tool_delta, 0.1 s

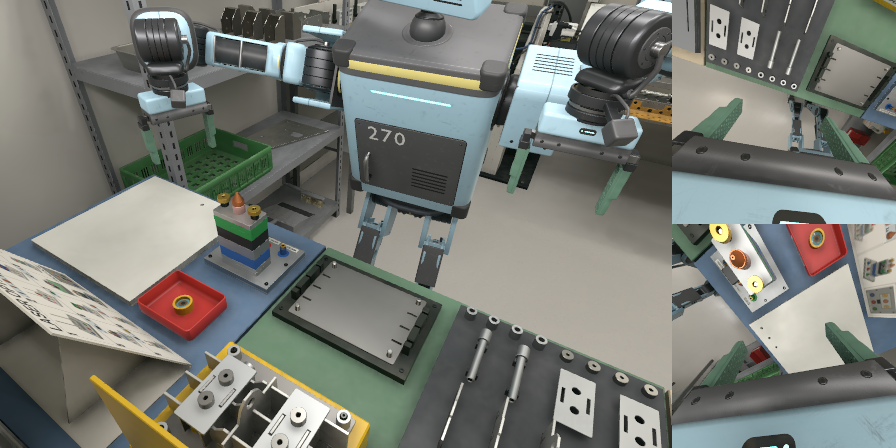R -300 383 740, 1 100 0, -75 0 -66, 110. L 332 305 484, 0 100 0, -91 0 42, 110. Base. Camera 648, 2 61 79, 100 -3 0

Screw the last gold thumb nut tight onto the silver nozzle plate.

done
